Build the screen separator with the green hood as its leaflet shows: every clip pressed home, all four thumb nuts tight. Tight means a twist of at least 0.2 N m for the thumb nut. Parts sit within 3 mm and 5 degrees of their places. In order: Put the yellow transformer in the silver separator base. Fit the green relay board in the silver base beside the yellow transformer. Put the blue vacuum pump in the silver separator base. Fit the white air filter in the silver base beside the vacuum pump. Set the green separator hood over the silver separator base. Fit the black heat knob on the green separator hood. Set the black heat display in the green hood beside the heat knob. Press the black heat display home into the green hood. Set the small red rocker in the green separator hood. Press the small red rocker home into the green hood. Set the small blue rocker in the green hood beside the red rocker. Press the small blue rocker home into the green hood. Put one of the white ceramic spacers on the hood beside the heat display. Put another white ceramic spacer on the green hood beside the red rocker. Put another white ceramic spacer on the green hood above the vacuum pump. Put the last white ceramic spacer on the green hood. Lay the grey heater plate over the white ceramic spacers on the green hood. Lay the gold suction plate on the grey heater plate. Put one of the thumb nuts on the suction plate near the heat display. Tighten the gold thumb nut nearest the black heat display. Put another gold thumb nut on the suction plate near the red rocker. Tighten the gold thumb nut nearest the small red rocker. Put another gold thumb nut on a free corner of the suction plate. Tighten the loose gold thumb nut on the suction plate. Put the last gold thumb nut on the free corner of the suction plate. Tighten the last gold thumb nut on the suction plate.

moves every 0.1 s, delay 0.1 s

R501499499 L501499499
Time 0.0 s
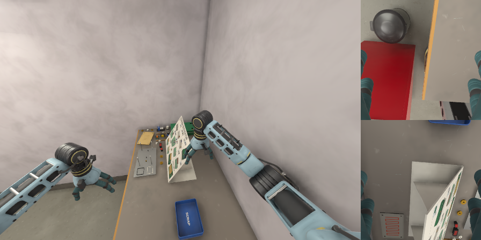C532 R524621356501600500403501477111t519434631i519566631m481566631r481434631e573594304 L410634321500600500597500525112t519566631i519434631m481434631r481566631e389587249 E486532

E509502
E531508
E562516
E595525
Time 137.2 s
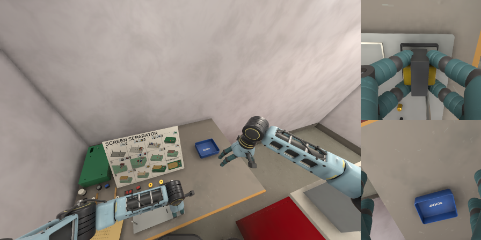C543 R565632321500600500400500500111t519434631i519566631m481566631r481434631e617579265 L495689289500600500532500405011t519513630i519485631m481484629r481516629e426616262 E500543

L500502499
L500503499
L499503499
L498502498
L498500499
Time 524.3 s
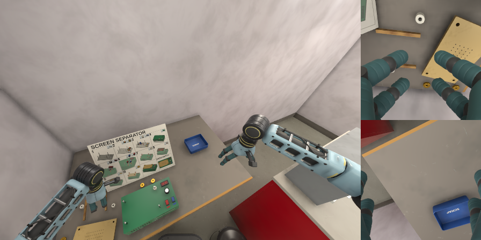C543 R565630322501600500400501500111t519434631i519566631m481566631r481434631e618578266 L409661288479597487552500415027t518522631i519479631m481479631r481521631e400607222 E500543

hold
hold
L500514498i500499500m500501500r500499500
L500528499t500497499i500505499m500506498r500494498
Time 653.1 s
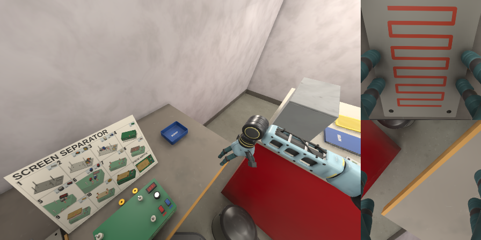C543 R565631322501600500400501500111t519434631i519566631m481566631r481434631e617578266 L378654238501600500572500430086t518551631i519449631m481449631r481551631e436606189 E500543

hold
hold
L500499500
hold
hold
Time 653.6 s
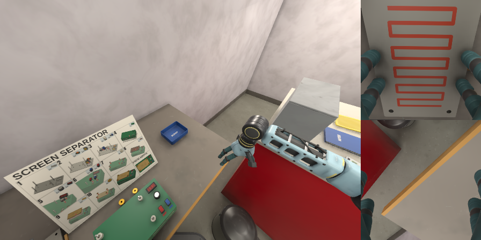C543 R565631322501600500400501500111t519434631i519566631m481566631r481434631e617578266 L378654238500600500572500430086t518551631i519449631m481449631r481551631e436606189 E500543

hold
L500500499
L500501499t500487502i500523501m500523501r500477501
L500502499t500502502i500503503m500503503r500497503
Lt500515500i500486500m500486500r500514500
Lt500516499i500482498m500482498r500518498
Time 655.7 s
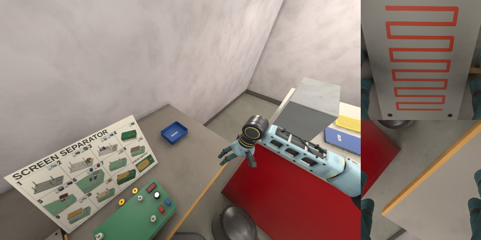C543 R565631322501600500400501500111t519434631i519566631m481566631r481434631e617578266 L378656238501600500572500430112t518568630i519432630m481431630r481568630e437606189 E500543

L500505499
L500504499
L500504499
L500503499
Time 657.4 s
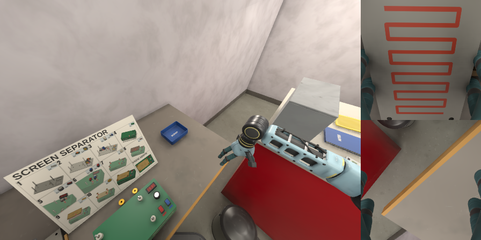C543 R565631322500600500400500500111t519434631i519566631m481566631r481434631e617578266 L378657238500600500572500430109t518563632i519438632m481438632r481563632e436606189 E500543

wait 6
L500501499
L500500499
L500498499
L500497499
L500495499
L500494499
hold
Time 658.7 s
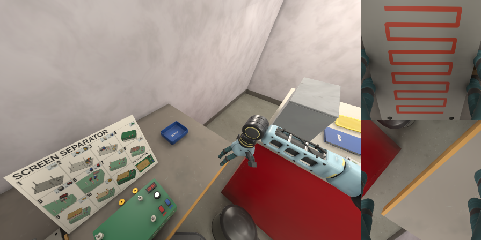C543 R565631322501600500400501500111t519434631i519566631m481566631r481434631e618578266 L378656238501600500572500430108t518563632i519438632m481438632r481563632e437606189 E500543

hold
hold
L500498499
hold
hold
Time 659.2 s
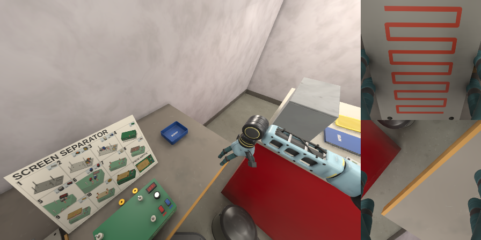C543 R565631322501600500400501500111t519434631i519566631m481566631r481434631e618578266 L378655238501600500572500430108t518563632i519438632m481438632r481563632e437606189 E500543

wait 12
Lm500523504r500480504
hold
hold
hold
L500498500
L499497500
L499495500
L500494499
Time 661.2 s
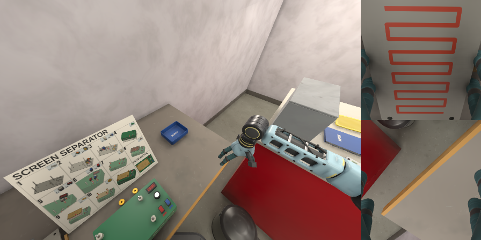C543 R565631322501600500400501500111t519434631i519566631m481566631r481434631e617578266 L378655238501600500572500430108t518563632i519438632m481438632r481563632e436606189 E500543

L500494499
L500494499
hold
hold
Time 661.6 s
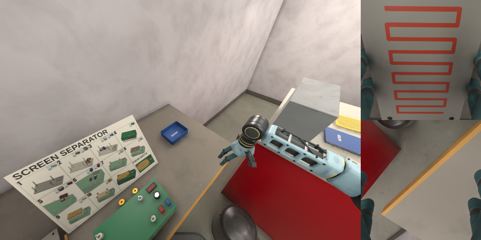C543 R565631322501600500400501500111t519434631i519566631m481566631r481434631e617578266 L378653238500600500572500430108t518563632i519438632m481438632r481563632e436606189 E500543

hold
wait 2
L499499501 B499499501
L498499503 B498497502
L497499504 B498496502
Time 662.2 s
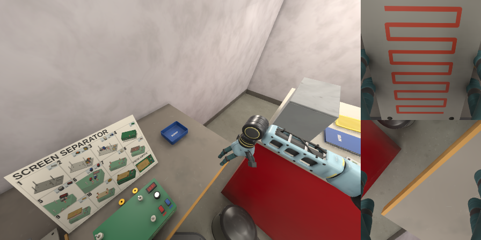C543 R565631322501600500400501500111t519434631i519566631m481566631r481434631e618578266 L378653238501600500572500430108t518563632i519438632m481438632r481563632e436606189 E500543

L496499506 B497495503
L494499509500501501500 B496494504
L492499510 B495493505
L491499512501502500500 B495491506
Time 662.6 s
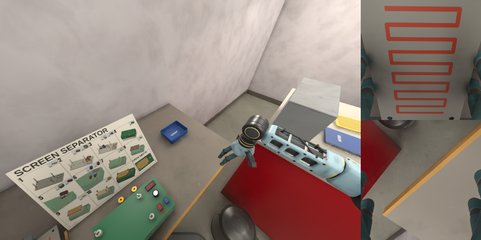C543 R565631322501600500400501500111t519434631i519566631m481566631r481434631e618578266 L376653241500600500571500430108t518563632i519438632m481438632r481563632e433607191 E500543

L490499513501502500500 B494490506
L489498515 B493490507
L488498517500502501500 B493489507
L487499518500502500500 B493488508
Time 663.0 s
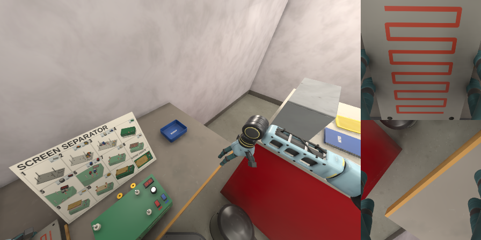C543 R565631322501600500400501500111t519434631i519566631m481566631r481434631e618578266 L372653246500600501570500428108t518563632i519438632m481438632r481563632e427608194 E500543

L487499519500502500500 B492487508
L487499521500502500500 B492487509
L486498521501502501500 B492486509
L485498522501503501500 B491486509
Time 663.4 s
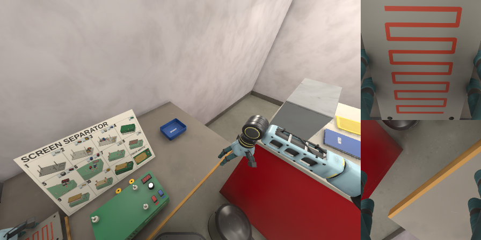C543 R565631322501600500400501500111t519434631i519566631m481566631r481434631e617578266 L368653252501600500568500427108t518563632i519438632m481438632r481563632e421609198 E500543

L485498522 B491486509
L485498522500503500500 B491486509
L486499522 B491486509
L486499523500503500500 B491486509
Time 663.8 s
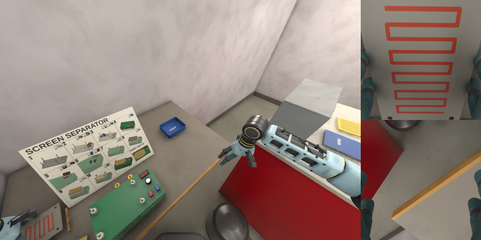C543 R565631322501600500400501500111t519434631i519566631m481566631r481434631e617578266 L363653260501600500566500425108t518563632i519438632m481438632r481563632e415609204 E500543

L487499522 B492486509
L487499522501502501500 B492487509
L488498521501502501500 B492487508
L488498520 B493488508
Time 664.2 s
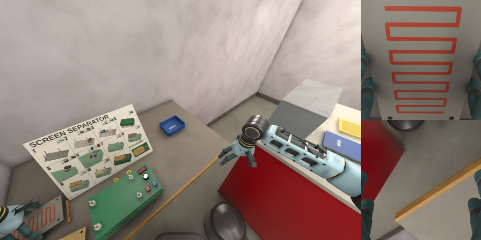C543 R565631322501600500400501500111t519434631i519566631m481566631r481434631e617578266 L359653267501600500564500423108t518563632i519438632m481438632r481563632e408609210 E500543

L489498518500502500500 B493489507
L490498518500502500500i500523504m500524504r500481504 B493490507
L491499516500502500500 B494490506
L492499514 B495491506
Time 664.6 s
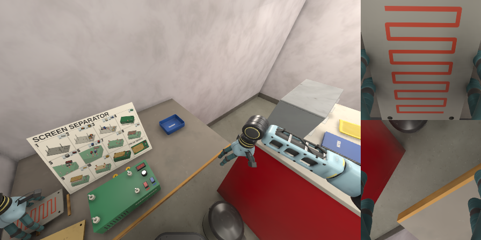C543 R565631322501600500400501500111t519434631i519566631m481566631r481434631e618578266 L355653274501600500562500422108t518563632i519438632m481438632r481563632e404608216 E500543

L493498512501502501500 B496493505
L494498510 B496494504
L495499508 B497495503
L497499506 B498496502
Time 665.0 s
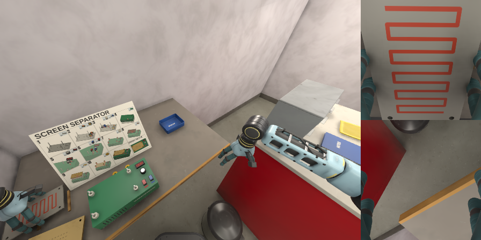C543 R565631322501600500400501500111t519434631i519566631m481566631r481434631e617578266 L353653277500600500561500421108t518563632i519438632m481439632r481563632e401608219 E500543

L498499504 B499498501
hold
L499498501
hold
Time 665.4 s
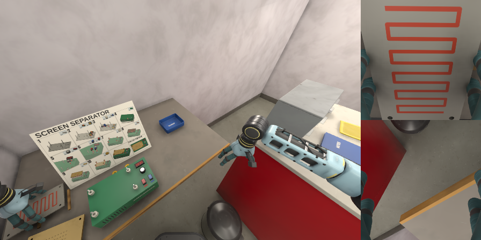C543 R565631322501600500400501500111t519434631i519566631m481566631r481434631e618578266 L352653279500600501561500421108t518563632i519438632m481439632r481563632e401607220 E500543

hold
hold
Lt500484504i500528504m500529504r500476505
Lt500475504i500541502m500542502r500463504
Lt500474504i500543502m500543502r500461504
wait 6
R501497499 L501496499
R501491499e500491500 L501490499e500491500
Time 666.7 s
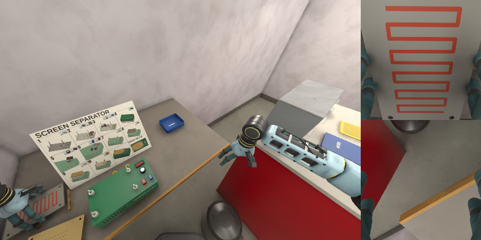C543 R565631322501600500400501500111t519434631i519566631m481566631r481434631e618578266 L352653279500600501561501421107t518563632i519439632m481439632r481563632e401607220 E500543

R501483499e500483500 L501482499e500483500
R501478499e499478500 L501477499e500477501
R501480499e499480500 L501479499e500479501
L501486499
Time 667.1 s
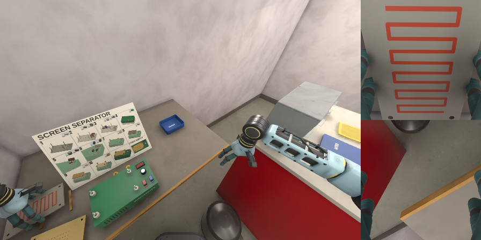C543 R565631322501600500400501500111t519434631i519566631m481566631r481434631e618578266 L352653279500600501561501421107t518563632i519439632m481439632r481563632e401607220 E500543

hold
hold
hold
R500498499 L500497499
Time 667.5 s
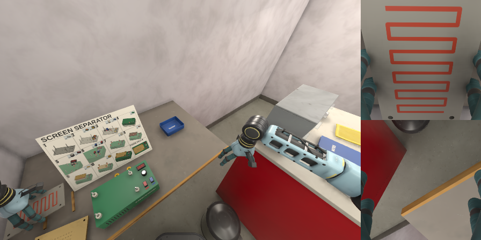C543 R565631322501600500400501500111t519434631i519566631m481566631r481434631e618578266 L352653279500600501561501421107t518563632i519439632m481439632r481563632e401607220 E500543

R501495498e500495500 L500494499e499495500
R501488498e500488500 L500487499e499488500
R501480499e500480500 L501479499e499480500
R501471499e500474501 L501470499e499475500
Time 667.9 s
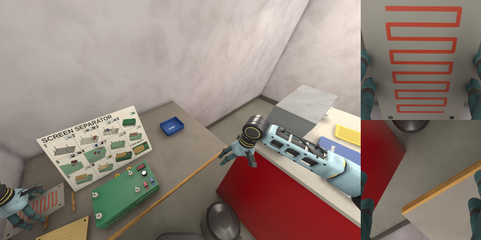C543 R565631322501600500400501500111t519434631i519566631m481566631r481434631e618579266 L352653279500600501561501421107t518563632i519439632m481439632r481563632e401608220 E500543

R501468499e500472501 L501466499e499473501
R501469499e500472501 L501468499e499472501
R501470499e500472501 L501469499e499472501
R501472499e499473501 L501471499e500472501
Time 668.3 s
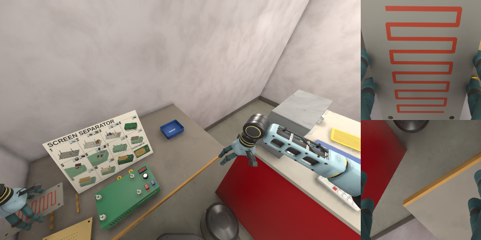C543 R565630322501600500400501500111t519434631i519566631m481566631r481434631e618579266 L352651279500600501561501421107t518563632i519439632m481439632r481563632e400608220 E500543

R501472499e499473500 L501471499e500472500
R501472499e499473500 L501471499e500472500
R501472499e500472500 L501472498e500472500
R501475499e500473500 L501474498e500472500
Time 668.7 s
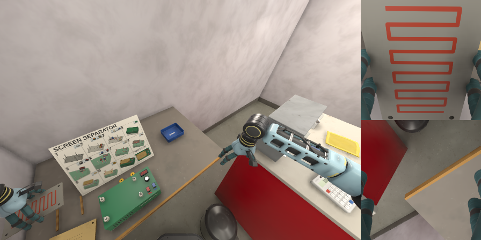C543 R565629322501600500400501500111t519434631i519566631m481566631r481434631e618578266 L352651279500600501561501421107t518563632i519439632m481439632r481563632e400607220 E500543

R501481499e499476500 L501480499e501475501
L501487499
hold
R500498498
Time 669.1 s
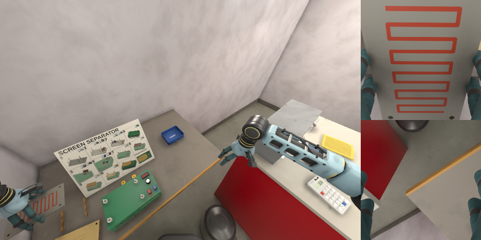C543 R565631322501600500400501500111t519434631i519566631m481566631r481434631e618579266 L352653279500600501561500421107t518563632i519439632m481439632r481563632e401608220 E500543

hold
L500498499
hold
R501499499
L506498499
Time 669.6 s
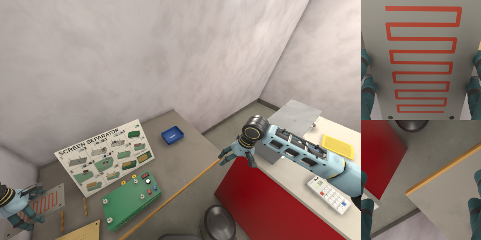C543 R565631322501600500400501500111t519434631i519566631m481566631r481434631e618578266 L352653279500600501561501421107t518563632i519439632m481439632r481563632e401607220 E500543

L513499499
L520500500
L524500500
L525500500
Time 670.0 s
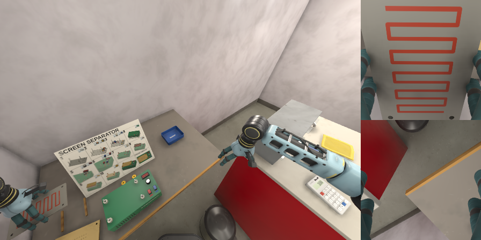C543 R565631322501600500400501500111t519434631i519566631m481566631r481434631e618578266 L356653279500600501561501421107t518563632i519439632m481439632r481563632e402608219 E500543

L525500500
L524501501
L523501501
L523501501499501500500
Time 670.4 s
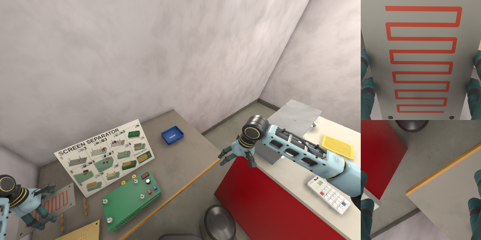C543 R565631322501600500400501500111t519434631i519566631m481566631r481434631e618578266 L364654280500600501561501421107t518563632i519439632m481439632r481563632e407611217 E500543

L524501500
L524501501
L523500503
L523499505
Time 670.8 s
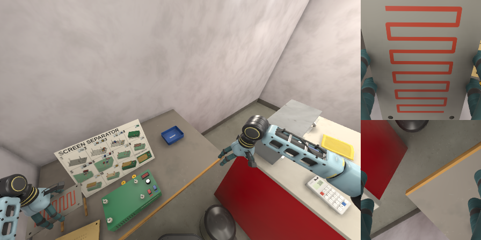C543 R565631322501600500400501500111t519434631i519566631m481566631r481434631e618578266 L372655281499600500560500420107t518563632i519439632m481439632r481563632e410612215 E500543

L523499506
L523499506
L522500506
L522500505
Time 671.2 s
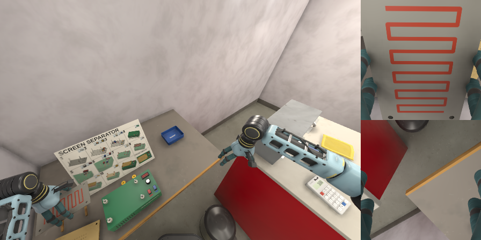C543 R565631322501600500400501500111t519434631i519566631m481566631r481434631e618578266 L378655283499600500560500420107t518563632i519439632m481439632r481563632e412613215 E500543

L522500505
L522499505
L521499506
L521499507
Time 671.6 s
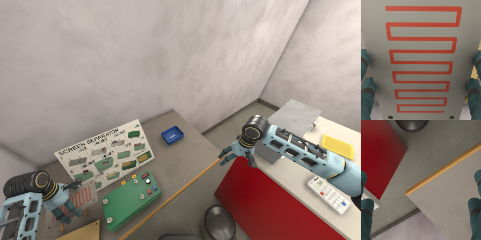C543 R565631322501600500400501500111t519434631i519566631m481566631r481434631e618578266 L386655285499600500560500420107t518563632i519439632m481439632r481563632e414615215 E500543

L521500507
L522500506
L522499505
L523498505
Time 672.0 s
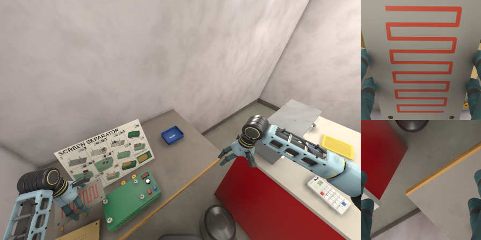C543 R565631322501600500400501500111t519434631i519566631m481566631r481434631e618578266 L393655287499600500560500420107t518563632i519439632m481439632r481563632e416616216 E500543

L522499505
L522499506
L522499506
L518499504
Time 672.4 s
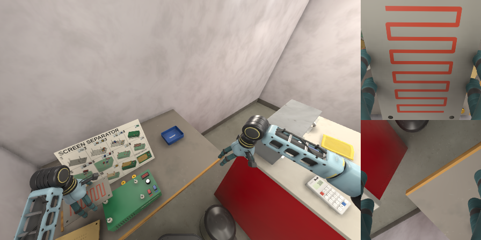C543 R565631322501600500400501500111t519434631i519566631m481566631r481434631e617578266 L399655289499600500560500420107t518563632i519439632m481439632r481563632e418617217 E500543

hold
L505499500
Li500543502m500543502r500463504
hold
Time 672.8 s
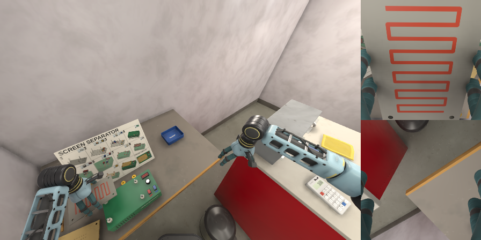C543 R565631322501600500400501500111t519434631i519566631m481566631r481434631e617578266 L403655290499600500560500420107t518563632i519440632m481440632r481563632e419617218 E500543

hold
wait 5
L507500499
L514502499
L519502500
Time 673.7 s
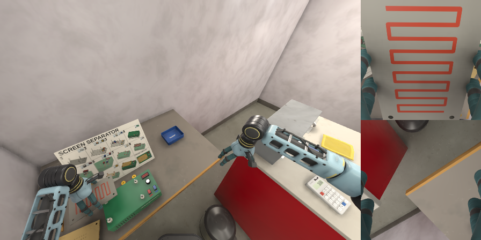C543 R565631322501600500400501500111t519434631i519566631m481566631r481434631e618578266 L404656290499600500560500420107t518563632i519440633m481440633r481563632e420618218 E500543

L522503500
L522502501
L521502501
L521502501
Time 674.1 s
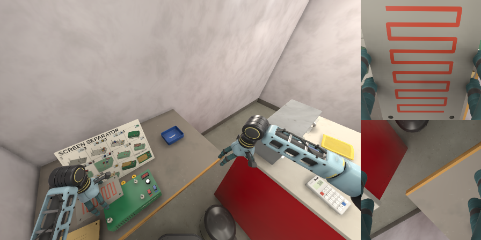C543 R565631322501600500400501500111t519434631i519566631m481566631r481434631e617578266 L411657291499600500560500420107t518563632i519440633m481440633r481563632e423618217 E500543

L521502501
L522502501500500499500
L522502501
L522502501
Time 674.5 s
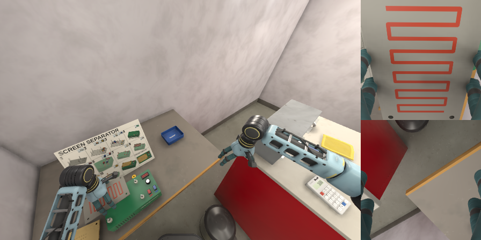C543 R565631322501600500400501500111t519434631i519566631m481566631r481434631e617578266 L418658292500600500560500420107t518563632i519440633m481440633r481563632e425619218 E500543

L522503501
L520504500
L518505500
L516505500
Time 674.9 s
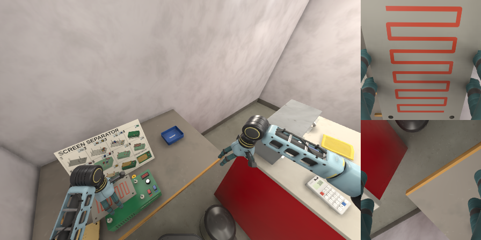C543 R565631322501600500400501500111t519434631i519566631m481566631r481434631e617578266 L424659292500600500560500420107t518563632i519440633m481440633r481563632e427620218 E500543

L515506500
L514506500
L514507500
L510508500
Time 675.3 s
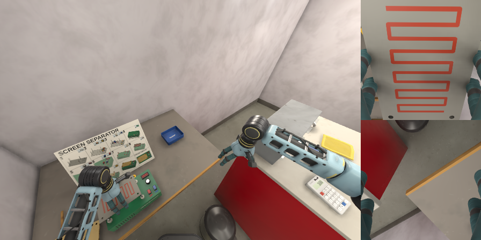C543 R565631322501600500400501500111t519434631i519566631m481566631r481434631e617578266 L430662292500600499560500420107t518563632i519440633m481440633r481563632e430620218 E500543

L505509500
L501507499
hold
hold
